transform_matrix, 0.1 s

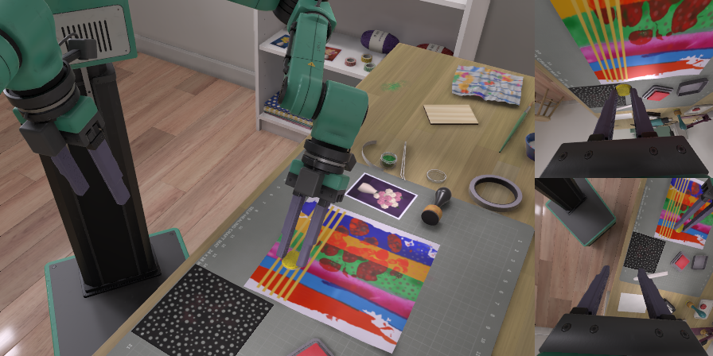R 417 14 238, -5 17 -98, 70 71 9, 52. L 473 258 70, 33 -46 -83, 81 58 0, 23. Camera 957 21 679, -71 29 -65, 38 93 0
right matrix: -0.716 0.697 -0.045 0.417 0.681 0.711 0.175 0.014 0.154 0.094 -0.984 0.238; gripper: 0.052
left matrix: -0.480 0.812 0.331 0.473 0.672 0.584 -0.456 0.258 -0.564 0.003 -0.826 0.070; gripper: 0.023

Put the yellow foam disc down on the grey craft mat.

right matrix: -0.598 0.801 -0.034 0.423 0.780 0.591 0.206 0.007 0.185 0.097 -0.978 0.218
left matrix: -0.363 0.897 0.251 0.439 0.741 0.441 -0.506 0.215 -0.564 0.002 -0.826 0.067
